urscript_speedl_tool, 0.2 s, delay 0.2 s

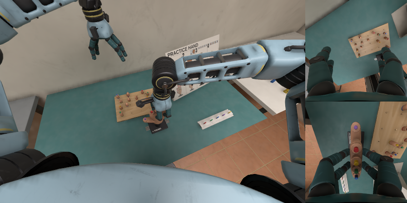R 30 407 214, -1 100 1, -37 -1 93, 21, tips 19 -18 130, 19 19 130, -19 18 130, -19 -18 130. L -194 266 428, 0 100 0, 99 0 -10, 112, tips 19 66 131, 19 -66 131, -19 -66 131, -19 66 131. Base. Camera 568, 0 83 55, 100 0 0

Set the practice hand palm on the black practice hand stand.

speedl(in_tool([-0.002, -0.001, 0.027, 0.00, 0.00, 0.00]), a=5) # right
rq_move(242) # right
set_thumb([0.000, 0.000, 0.000]) # right
set_index([0.000, 0.000, 0.000]) # right
set_middle([0.000, 0.000, 0.000]) # right
set_ring([0.000, 0.000, 0.000]) # right
speedl(in_tool([0.000, 0.000, 0.000, 0.00, 0.00, 0.00]), a=5) # left
rq_move(0) # left
set_thumb([0.000, 0.000, 0.000]) # left
set_index([0.000, 0.000, 0.000]) # left
set_middle([0.000, 0.000, 0.000]) # left
set_ring([0.000, 0.000, 0.000]) # left
set_base([0.000, 0.000, 0.00])
